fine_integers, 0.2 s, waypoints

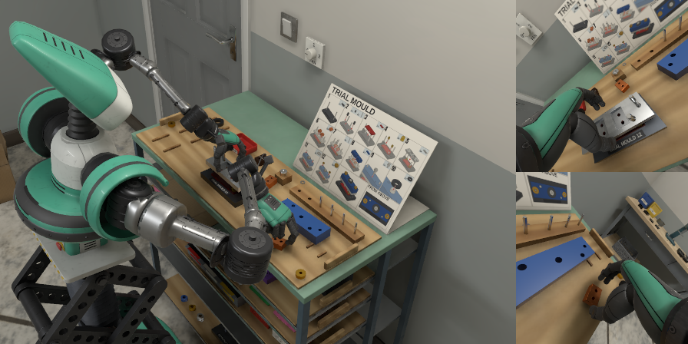R 423 -298 52, 0 0 -100, 35 -94 0, 53, tips 15 13 124, 24 81 125, 6 81 125, -10 40 66, -22 39 60. L 469 -1 100, 0 0 -100, -100 1 0, 64, tips 15 -7 124, 24 -86 126, 6 -86 125, -10 -40 66, -21 -39 59. Base. Camera -306 -1141 1121, 49 63 -61, 79 -61 0
42261,-29759,5233,-30914,-5560,-11,5284,1517,1315,12437,2353,8074,12528,621,8125,12512,-988,3999,6585,-2151,3894,6001,46889,-119,9952,-22111,22261,38,6414,1524,-710,12442,2359,-8614,12550,647,-8634,12529,-992,-4018,6598,-2107,-3937,5909,0,0,0

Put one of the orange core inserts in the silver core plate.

42281,-29766,4696,-30916,-5563,-10,4703,1516,1815,12437,2353,7574,12528,621,7625,12512,-990,4002,6566,-2133,3896,6013,46897,-118,9945,-22111,22262,39,6430,1520,-741,12443,2355,-8667,12547,654,-8685,12532,-998,-4008,6615,-2148,-3935,5847,0,0,0
